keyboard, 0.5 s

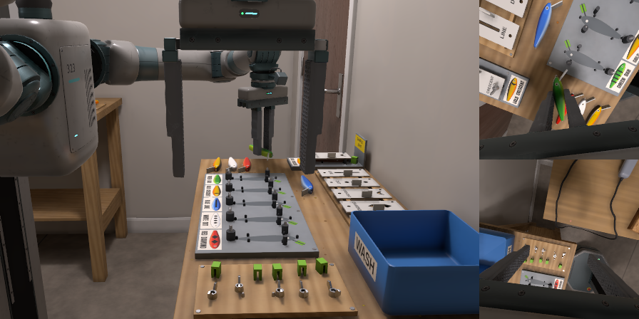R 6 134 442, 0 100 0, -99 -1 -11, 128. L 62 296 1094, 0 100 0, -82 0 -57, 23. Base. Camera 350, 0 28 96, 100 0 0

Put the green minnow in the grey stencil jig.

L> a6 r1 s34 q20 x7
